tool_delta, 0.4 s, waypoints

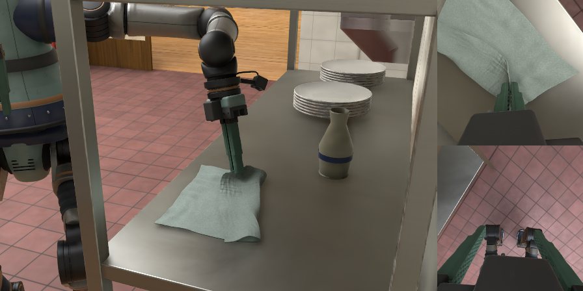R -413 260 786, 0 100 0, -98 0 -20, 80. L 35 396 842, 17 95 -26, -51 31 80, 3. Camera 432, 0 38 92, 100 0 0

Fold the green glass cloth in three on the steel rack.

R500500500 L491506508500501500502
